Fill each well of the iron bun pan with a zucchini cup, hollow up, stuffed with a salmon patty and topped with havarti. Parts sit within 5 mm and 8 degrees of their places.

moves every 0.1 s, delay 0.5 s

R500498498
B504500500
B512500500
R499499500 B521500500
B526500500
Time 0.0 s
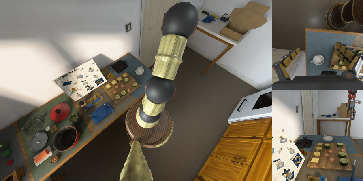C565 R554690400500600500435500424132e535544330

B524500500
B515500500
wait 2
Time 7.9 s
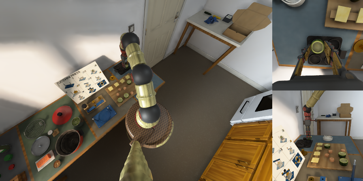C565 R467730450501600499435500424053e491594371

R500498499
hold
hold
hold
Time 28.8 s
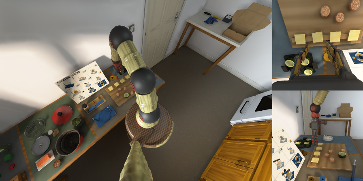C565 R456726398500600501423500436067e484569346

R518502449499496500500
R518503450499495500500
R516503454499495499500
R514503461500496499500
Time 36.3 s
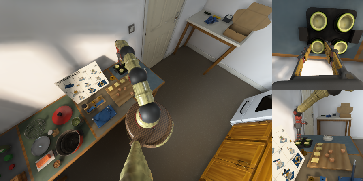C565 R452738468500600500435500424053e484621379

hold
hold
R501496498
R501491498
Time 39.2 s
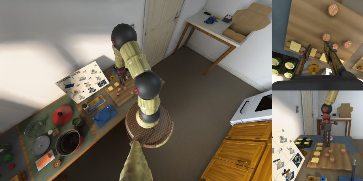C565 R466728380500600501462501408047e487564339

hold
hold
hold
R501500500
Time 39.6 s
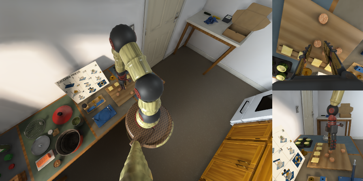C565 R467730372500600501465501406047e487563337

R501505501
R501511502499500500500
R501514502
R500513501
R501509499
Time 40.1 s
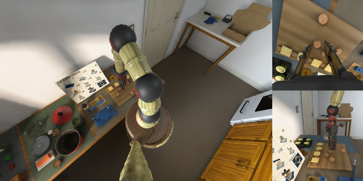C565 R467730372500600501465501406047e487563337

R500505499501500500485
hold
hold
hold
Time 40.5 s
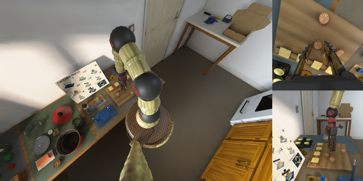C565 R467735373500600499465499406047e485568341

R501499499
hold
hold
hold
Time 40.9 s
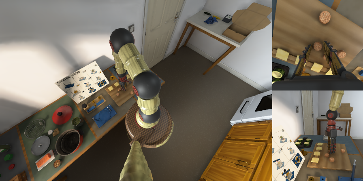C565 R467737373500600500465500406047e485569341

R500497499
R500492499
R500485501
R501478506
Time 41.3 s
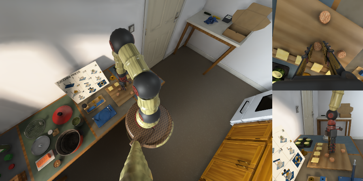C565 R467737373500600500465500406034e485569341

R501474514
R501478528
R501485541
R501493551
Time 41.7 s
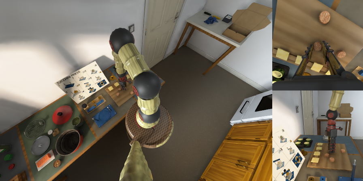C565 R467735372500600500465500406033e486567340

R501497556
R502498557
R502498557
R502498556
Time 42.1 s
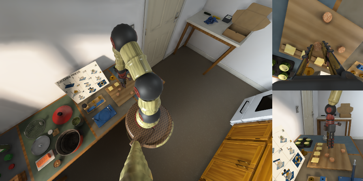C565 R467727382500600500465500406033e489564342

R502498555
R501498556
R500500556
R500502555
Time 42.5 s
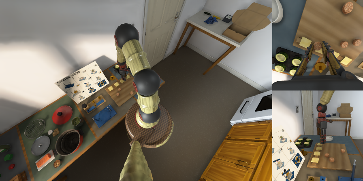C565 R468726404500600499465499406033e491571351

R501503553
R501502546
R501502535
R501501521
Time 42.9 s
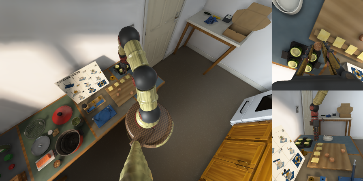C565 R468726430500600499465499406033e491581362

R500500509
R499499502
hold
hold
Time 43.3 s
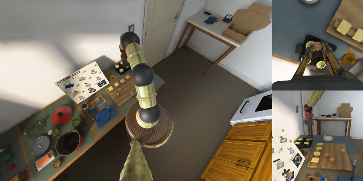C565 R468728448501600499465499406033e492593370

hold
hold
R501499498
R501503498500500501500
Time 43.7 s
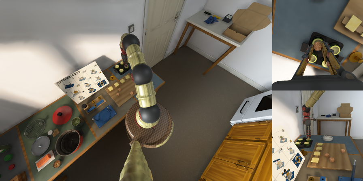C565 R468729453500600500465500406033e492596372

R500507498
R500510498
R500509498
R500506498
R500502499501500500514
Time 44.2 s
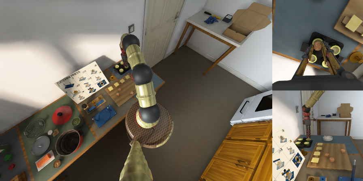C565 R468729453500600500465500406033e492596372

hold
hold
hold
hold
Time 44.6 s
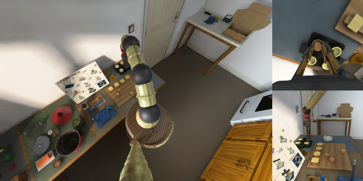C565 R468734452500600500465500406033e492599373

hold
hold
hold
R500497498
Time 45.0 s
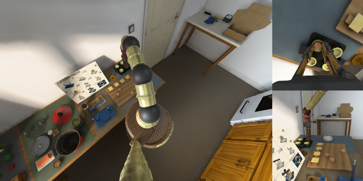C565 R468735453500600500465500406034e492599373

R500492497
R501485495
R503478487
R506478475
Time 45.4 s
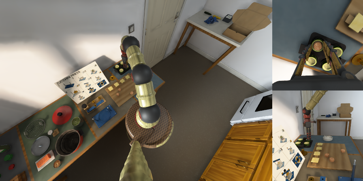C565 R468735453500600500465500406047e492599373

R508483461
R510490450
R512496444
R512498442
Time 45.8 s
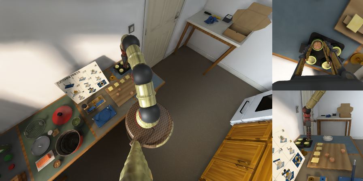C565 R469730450500600500465500406047e493594371

R513499441
R512498442
R513499441
R512499441
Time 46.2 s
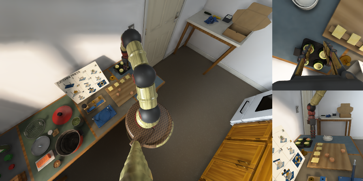C565 R472726433499600501465501406047e494580362

R512499441
R512498442
R512500441
R512501441
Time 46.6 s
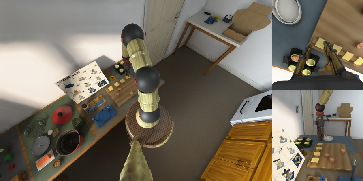C565 R478726409499600501465501406047e496570352

R513503442
R512504445
R510505452
R508504461
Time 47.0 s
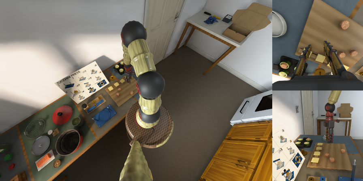C565 R483726383499600501465501406047e498562342

R505503476
R503502488
R501500496
hold
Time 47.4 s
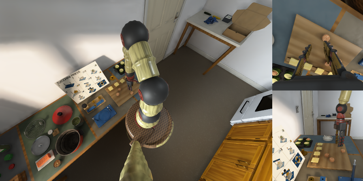C565 R487728364499600501465501406047e499559335

hold
hold
hold
R500500499
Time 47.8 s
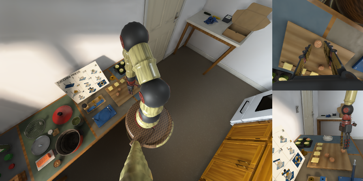C565 R489729357499600501465500406047e499559333

R500506500
R500512500499500499500
R500514500
R500513500500500500500
R501510499
R501506498501500500484
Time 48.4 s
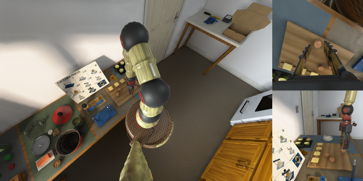C565 R488730357499600500465500406047e498560334

hold
hold
R500499499
hold
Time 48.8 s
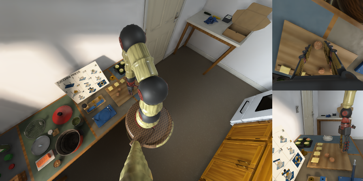C565 R489736357500600499465499406047e497565338

hold
hold
hold
R501497499
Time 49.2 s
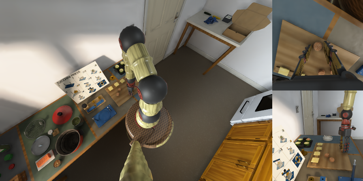C565 R488737357500600500465500406046e496565339

R501492499
R500485501
R497477505
R494474512
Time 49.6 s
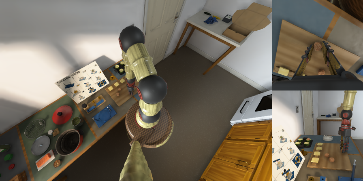C565 R488737357500600500465500406033e496565339

R489479524
R484485536
R480493544499500500500
R478497548
